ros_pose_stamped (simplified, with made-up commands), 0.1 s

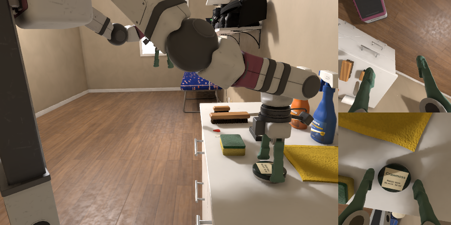R 366 -451 30, 0 0 -100, -71 -71 0, 93. L 562 212 228, 0 0 -100, 0 100 0, 100. Camera -143 -698 329, 60 75 -29, 77 -63 -4
right_pose: {position: {x: 0.3660, y: -0.4512, z: 0.0299}, orientation: {x: -0.924, y: 0.382, z: 0.003, w: 0.001}}
right_gripper: {position: 0.0930}
left_pose: {position: {x: 0.5624, y: 0.2119, z: 0.2276}, orientation: {x: 0.000, y: -1.000, z: 0.000, w: 0.000}}
left_gripper: {position: 0.1000}

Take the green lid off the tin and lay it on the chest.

right_pose: {position: {x: 0.3661, y: -0.4513, z: 0.0258}, orientation: {x: -0.924, y: 0.382, z: 0.002, w: 0.001}}
left_pose: {position: {x: 0.5621, y: 0.2118, z: 0.2277}, orientation: {x: 0.000, y: -1.000, z: 0.000, w: 0.000}}
